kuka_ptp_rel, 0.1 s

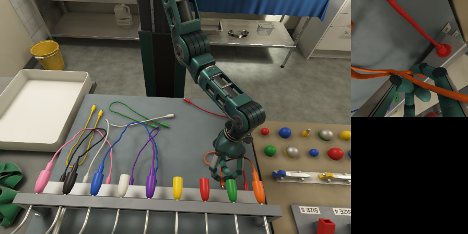R joints -33 30 58 -1 -97 33, 535 226 908, 54 -9 -83, 84 5 54, 21, tips 0 29 106, 12 7 149, -11 7 149. Torso joints 824. Base. Camera 780 67 1526, -61 0 -79, -3 100 3

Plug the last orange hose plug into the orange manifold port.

PTP_REL {A1 0.22, A2 0.10, A3 -0.12, A4 0.17, A5 0.20, A6 -0.23}
GRIP(16.7)
